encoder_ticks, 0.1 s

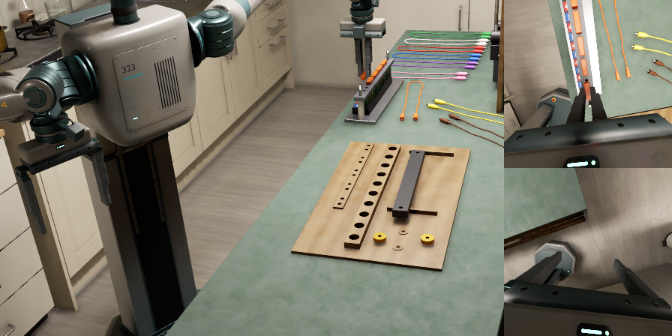R joints 124 70 -107 121 108 -97 51, 456 -392 268, 0 0 -100, 0 -100 0, 128. L joints 82 126 -84 115 -86 87 -74, 177 699 146, 0 -1 -100, 89 45 0, 13. Torso joints 708. Base. Camera 1668 -799 960, -73 50 -47, 61 78 -11
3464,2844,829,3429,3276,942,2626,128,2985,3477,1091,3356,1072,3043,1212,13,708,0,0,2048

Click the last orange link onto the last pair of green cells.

3464,2844,829,3429,3276,942,2627,128,2986,3477,1045,3353,1049,3003,1206,0,708,0,0,2048
